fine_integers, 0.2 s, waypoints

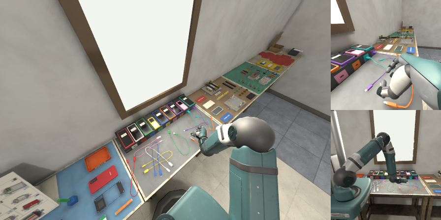R 423 431 73, -3 71 -71, 100 6 2, 15, tips 17 26 107, 17 68 108, 7 43 74. Base. Head 52 50. Camera -13 234 825, 40 51 -77, 79 -62 0
42267,43145,7320,-16948,-18225,-7230,1465,1701,2605,10673,1702,6815,10816,651,4326,7444,0,0,0,9080,8726

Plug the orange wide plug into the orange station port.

41937,42894,6889,-16936,-18380,-7108,1511,1697,2600,10673,1681,6795,10805,652,4316,7496,5,0,4,9080,8726
